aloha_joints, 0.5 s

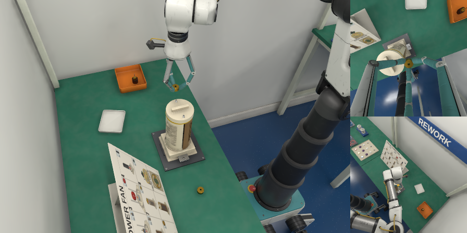R joints 85 60 -93 126 84 -86 -153, 477 -236 282, 0 0 -100, -77 -64 -1, 18, tips 0 -15 198, 13 8 199, -13 8 199. Torso joints 533. Base. Camera 701 428 979, -20 -60 -78, -96 29 3
[1.492, 1.039, -1.621, 2.196, 1.462, -1.496, -2.669, 0.10, 0.000, -0.015, 0.198, 0.013, 0.008, 0.199, -0.013, 0.008, 0.199, 0.533, 0.000, 0.000, 0.000]

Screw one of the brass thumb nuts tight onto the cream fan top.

[1.482, 0.960, -1.651, 2.169, 1.440, -1.472, -2.745, 0.11, 0.000, 0.008, 0.189, -0.018, -0.010, 0.183, 0.017, -0.011, 0.184, 0.534, 0.000, 0.000, 0.000]
